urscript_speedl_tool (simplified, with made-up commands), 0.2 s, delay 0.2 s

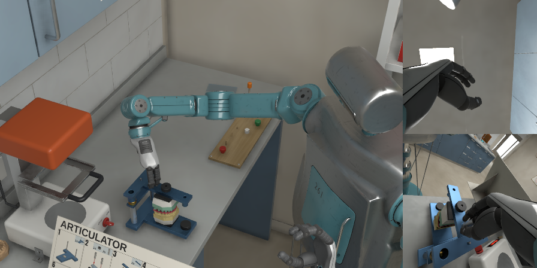R -143 1144 1232, 0 100 0, 27 0 -96, 11, tips 15 32 124, 24 58 125, 7 59 126. L 176 864 745, -81 -52 -28, -45 84 -29, 36, tips 15 -21 124, 24 -72 126, 6 -72 125. Base. Camera 2207, 0 62 79, 100 0 0

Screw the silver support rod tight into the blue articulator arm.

right: speedl(in_tool([0.000, 0.000, -0.002, 0.00, 0.00, 0.77]), a=5)
right: rq_move(255)
right: set_thumb([0.002, 0.013, -0.005])
right: set_index([-0.002, -0.006, 0.000])
right: set_middle([-0.001, -0.007, -0.003])
left: speedl(in_tool([0.000, 0.000, 0.000, 0.00, 0.00, 0.00]), a=5)
left: rq_move(159)
left: set_thumb([0.000, 0.000, 0.000])
left: set_index([0.000, 0.000, 0.000])
left: set_middle([0.000, 0.000, 0.000])
set_base([0.000, 0.000, 0.00])
